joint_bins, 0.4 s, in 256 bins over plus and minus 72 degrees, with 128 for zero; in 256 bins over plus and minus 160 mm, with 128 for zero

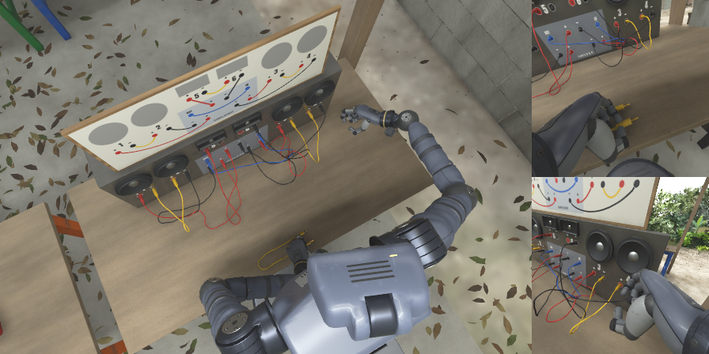R joints 2 56 -6 78 119 -49 -43, 516 -403 205, 14 58 -80, 93 21 31, 12, tips 18 28 106, 17 66 108, 6 43 74, -10 40 66, -21 39 60. L joints 25 14 -117 99 -31 -79 134, 205 -75 7, 7 -41 -91, -100 -4 -6, 0, tips 18 -35 106, 18 -56 108, 6 -44 63, -10 -42 57, -22 -42 51. Torso joints 886. Base. Camera 171 118 1355, 25 -13 -96, -47 -88 0

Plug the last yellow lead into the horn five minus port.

128 128 128 128 128 128 128 32 128 128 128 128 128 128 128 128 128 128 128 128 128 128 128 129 137 144 150 143 114 132 0 128 127 127 128 129 127 128 128 128 128 128 128 128 128 128 128 128 128 128
